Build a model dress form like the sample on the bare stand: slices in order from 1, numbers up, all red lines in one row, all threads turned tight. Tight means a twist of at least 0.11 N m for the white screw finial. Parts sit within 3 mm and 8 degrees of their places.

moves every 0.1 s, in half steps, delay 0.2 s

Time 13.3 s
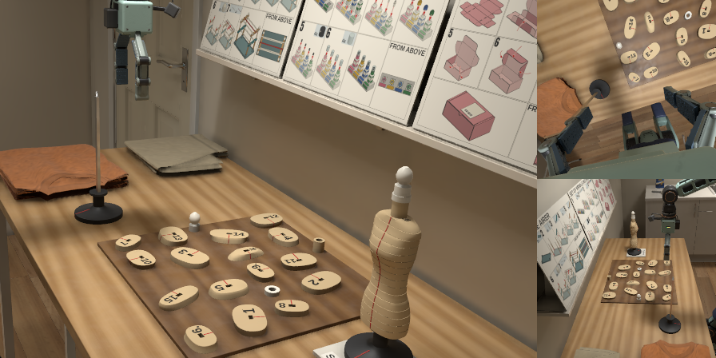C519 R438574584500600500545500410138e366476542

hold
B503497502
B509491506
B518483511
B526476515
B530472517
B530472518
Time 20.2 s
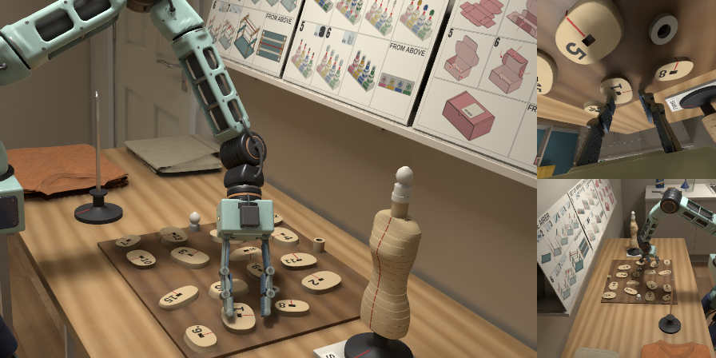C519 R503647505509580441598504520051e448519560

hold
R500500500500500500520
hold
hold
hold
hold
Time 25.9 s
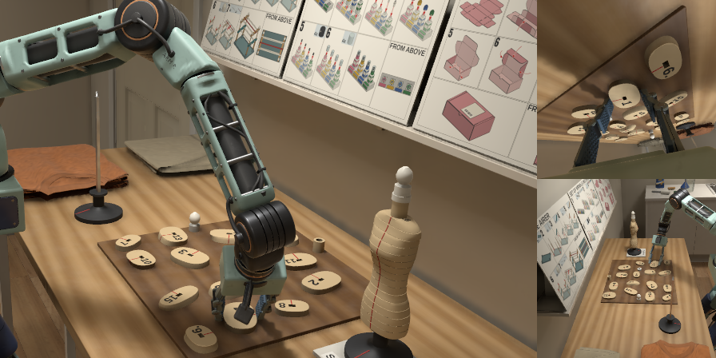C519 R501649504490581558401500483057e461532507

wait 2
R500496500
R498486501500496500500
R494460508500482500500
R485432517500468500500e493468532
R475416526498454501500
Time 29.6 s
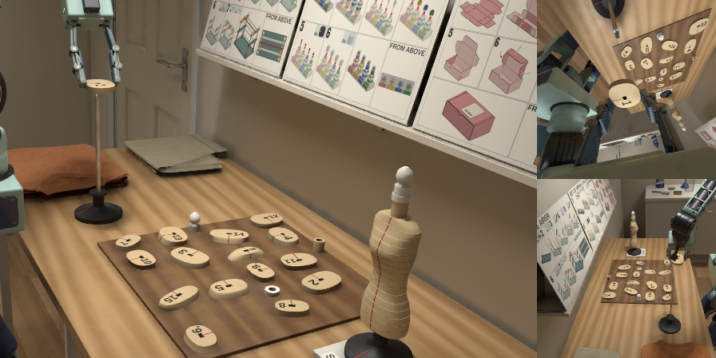C519 R417570597529580448587500549056e388480553

R492504506
hold
hold
hold
R499500508
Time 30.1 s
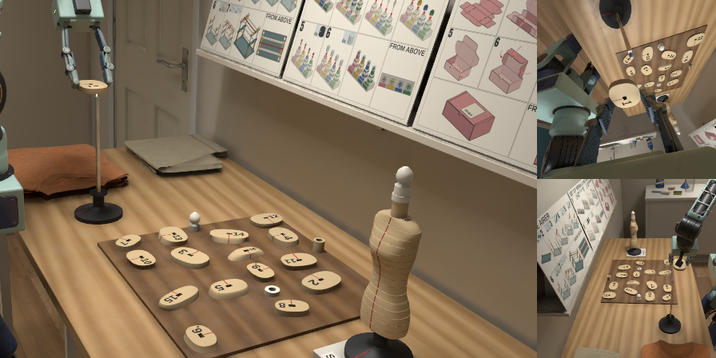C519 R414571600529581449587500550056e388480555

R500500518
R498500538
R497502554
R495504561
R494506556
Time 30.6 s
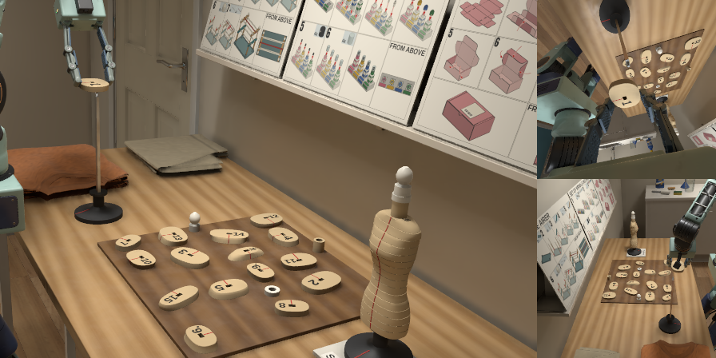C519 R413571608529581449587500550056e390483562

R497510541
R499514524
R499510511
R498506504
hold
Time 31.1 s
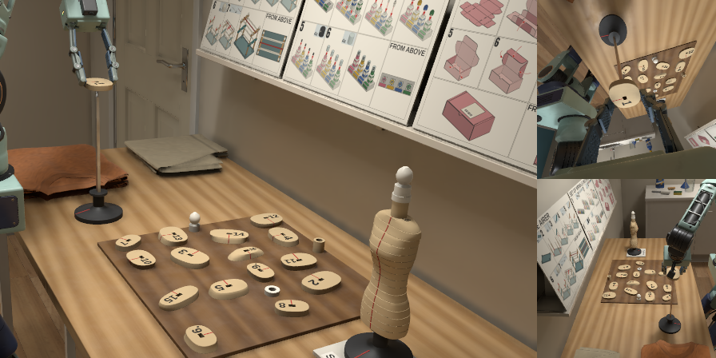C519 R413574618529581449587500550056e391488570

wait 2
R500502500
R500506500
R500508500
R500510500
R500510500e494502502
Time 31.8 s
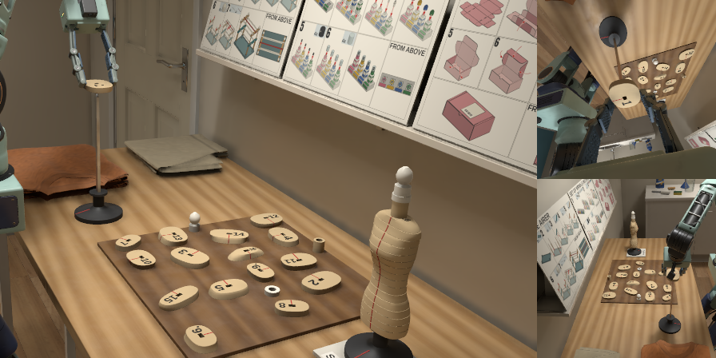C519 R413575618529581449587500550056e391488571

R500510500
R500510500
R502512499
R502510499
R500510500
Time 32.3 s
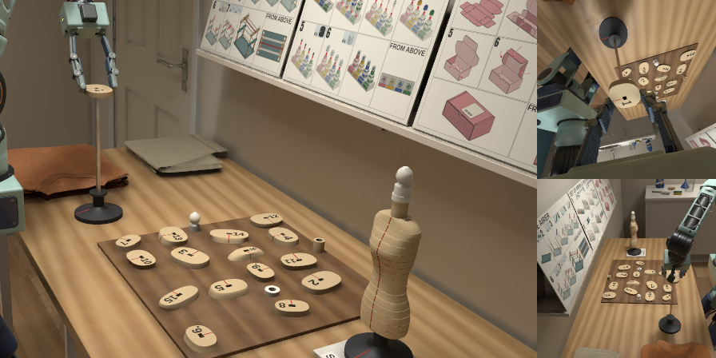C519 R413578618529581449587500550056e391489572

R500508500
hold
hold
hold
R500508500
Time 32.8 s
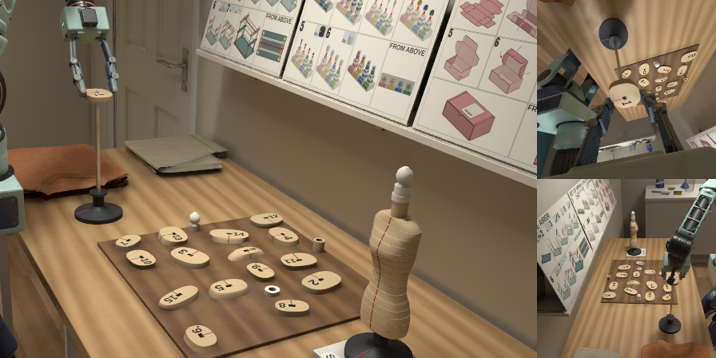C519 R413580618529581449587500550056e391489572

R500522500
R500550500498498501500
R500576500
R500594500500500500500
R500604500
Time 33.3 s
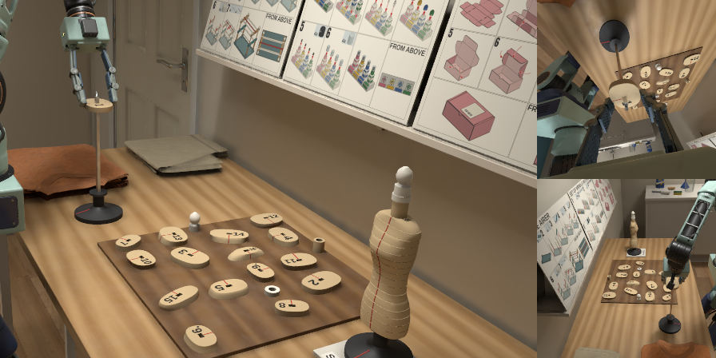C519 R413590618529581449586501551056e392492576

R500606500
R500606500
R500600500
R500592500
R500578500
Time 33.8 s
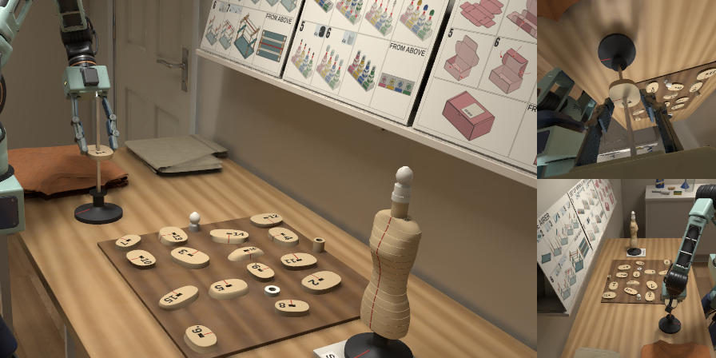C519 R412619618529580448587501550056e395503589

R500564500
R500548500
R500532500
R500518500
hold
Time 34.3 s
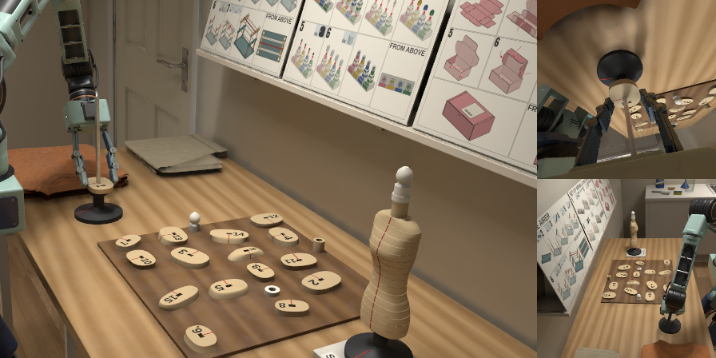C519 R412635618529581449586501550056e396512596

hold
R500500500500500500515
hold
hold
hold
hold
